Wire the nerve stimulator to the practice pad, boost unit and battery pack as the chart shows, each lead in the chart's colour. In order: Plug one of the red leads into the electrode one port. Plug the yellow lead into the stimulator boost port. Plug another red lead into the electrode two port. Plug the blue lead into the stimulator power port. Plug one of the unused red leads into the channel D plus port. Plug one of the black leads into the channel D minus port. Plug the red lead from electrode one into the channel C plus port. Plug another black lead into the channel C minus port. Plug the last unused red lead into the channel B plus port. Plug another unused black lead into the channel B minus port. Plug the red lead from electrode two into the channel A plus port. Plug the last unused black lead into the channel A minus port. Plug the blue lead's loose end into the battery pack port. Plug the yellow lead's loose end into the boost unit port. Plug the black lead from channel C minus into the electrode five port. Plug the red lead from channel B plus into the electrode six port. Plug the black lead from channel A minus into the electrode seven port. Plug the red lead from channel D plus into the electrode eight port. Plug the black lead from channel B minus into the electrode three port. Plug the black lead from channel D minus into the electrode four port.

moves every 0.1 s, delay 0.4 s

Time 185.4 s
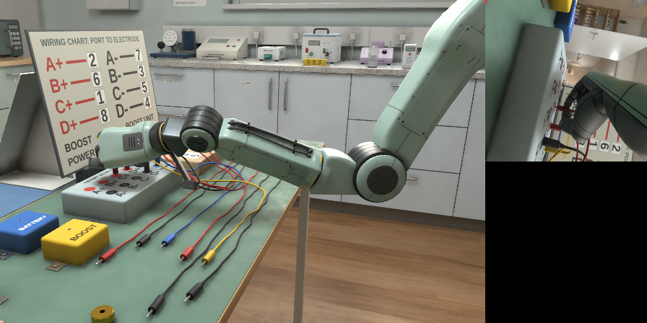C518 R431572470456544578411490455000t521543628i525566632m508554576r486552568e566568445

hold
Rt504516492i504483489
R500506500t502508496i502491495
R500500500t501500500i500499500
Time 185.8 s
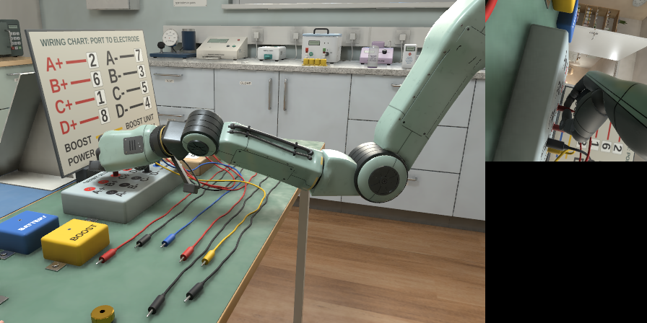C518 R431573470455544578411489455000t520543628i524566632m508554576r486552568e566568445

R501498498t500499500i500501500
R502498497t500499500
R503495494t500499500i500501500
R505493490t500498500i500501500
R507487485t500495500i499505499m500500501r500499501
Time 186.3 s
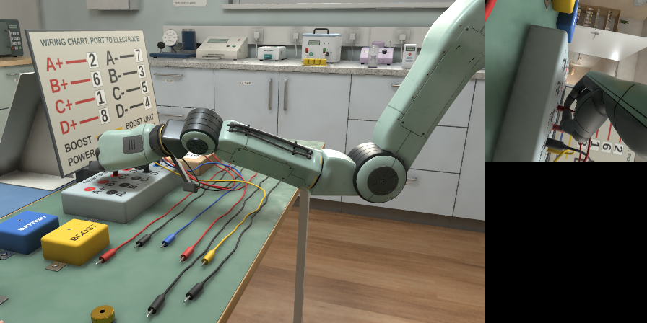C518 R431573470456545578411490456000t520542629i524568632m508554576r486552568e566568445

R509480481499500501500t501492500i499509498m500499506r500498505
R511478477493504501500t502491500i499510498m500498509r500499506
R513481474485510501500t501495500m500499509r500499506
R512484473478513502500t501499500m500500507r500499506
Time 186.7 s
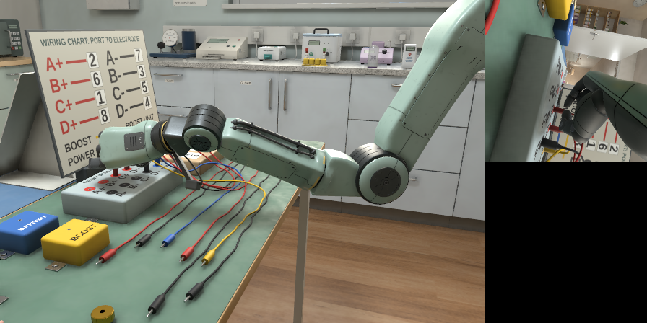C518 R434568465456545578411490455004t520539628i524571632m508554577r487551568e567569444

R511487474475515503500r500498505
R511489477473516503500r500499504
R511492479473516502500m500500501
R510496480473516502500i500499500
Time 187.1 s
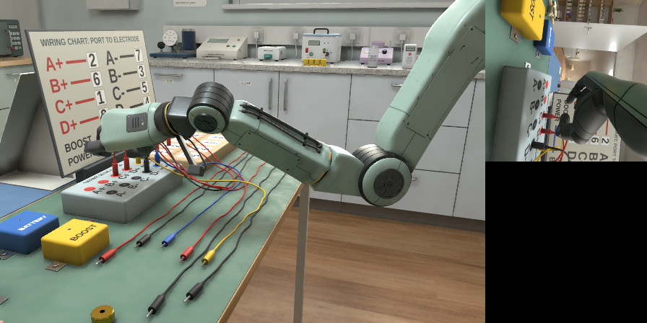C518 R439561455463559572407480469014t522533628i523580630m508552587r487550576e565567440

R510499481473517502500
R511502481473516502500
R512505480473516503500
R512509480473516503500
